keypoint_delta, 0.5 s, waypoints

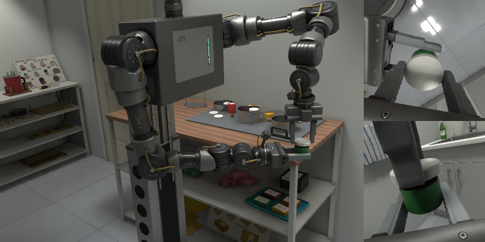R 382 506 1091, 100 0 -6, -6 0 -100, 45. L 373 456 1092, 0 100 -1, 100 0 -6, 53. Base. Camera 1438, -2 32 95, 100 7 0

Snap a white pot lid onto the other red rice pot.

R500500499499500495499500505 L500480500487499502511499501 B500500500
